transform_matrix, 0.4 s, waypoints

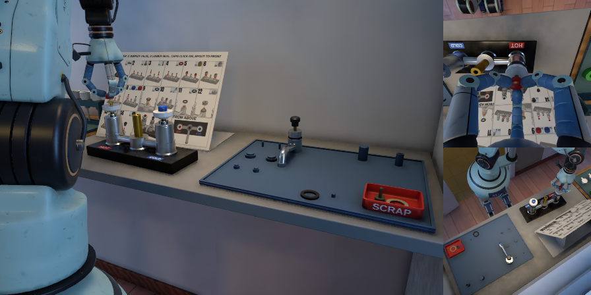R 360 282 162, 0 0 -100, 52 85 0, 16, tips 0 -18 132, 14 7 132, -13 7 132. Base. Camera -257 -404 308, 83 46 -32, 48 -88 -2
matrix: -0.854 0.520 0.000 0.360 0.520 0.854 0.001 0.282 0.000 0.001 -1.000 0.162; gripper: 0.016; thumb: 0.000 -0.018 0.132; index: 0.014 0.007 0.132; middle: -0.013 0.007 0.132
base: 0.000 0.000 0.000

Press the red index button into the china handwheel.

matrix: -0.854 0.520 0.000 0.361 0.520 0.854 0.002 0.282 0.001 0.002 -1.000 0.158; gripper: 0.001; thumb: 0.000 -0.008 0.126; index: -0.001 0.000 0.121; middle: 0.001 -0.001 0.121
